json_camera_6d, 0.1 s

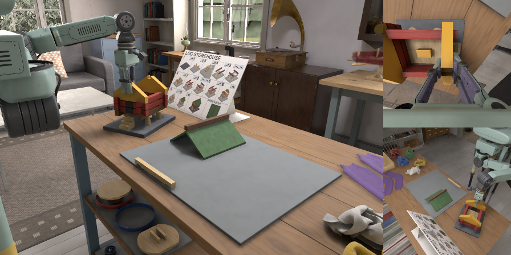R -241 -153 1158, 0 93 37, -45 33 -83, 19. Base. Camera 1253, 0 -93 -37
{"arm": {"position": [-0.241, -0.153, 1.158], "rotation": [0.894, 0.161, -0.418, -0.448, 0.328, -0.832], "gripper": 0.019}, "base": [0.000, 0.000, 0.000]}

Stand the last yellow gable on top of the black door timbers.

{"arm": {"position": [-0.241, -0.152, 1.158], "rotation": [0.894, 0.162, -0.418, -0.448, 0.326, -0.832], "gripper": 0.034}, "base": [0.000, 0.000, 0.000]}
